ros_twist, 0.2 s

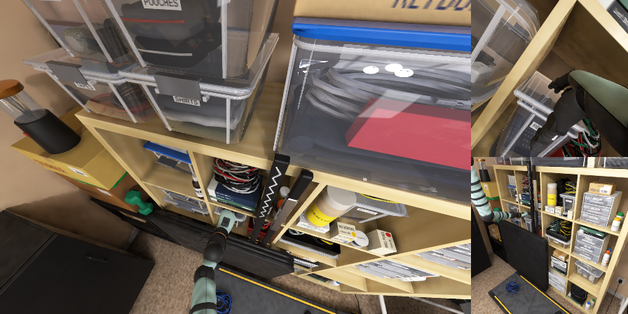R 554 153 543, 54 0 -84, 84 0 54, 96, tips 15 -12 123, 26 105 124, 5 106 125, -16 106 122, -40 102 103. Base. Camera 273 23 1372, 61 19 -77, 30 -95 0

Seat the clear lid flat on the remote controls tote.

twist: {linear: {x: 0.026, y: -0.001, z: -0.034}, angular: {x: 0.00, y: 0.00, z: 0.00}}
gripper: {position: 0.096}
thumb: {thumb_x: 0.000, thumb_y: 0.000, thumb_z: 0.000}
index: {index_x: 0.000, index_y: 0.000, index_z: 0.000}
middle: {middle_x: 0.000, middle_y: 0.000, middle_z: 0.000}
ring: {ring_x: 0.000, ring_y: 0.000, ring_z: 0.000}
little: {little_x: 0.000, little_y: 0.000, little_z: 0.000}
cmd_vel: {linear: {x: 0.000, y: 0.000}, angular: {z: 0.00}}
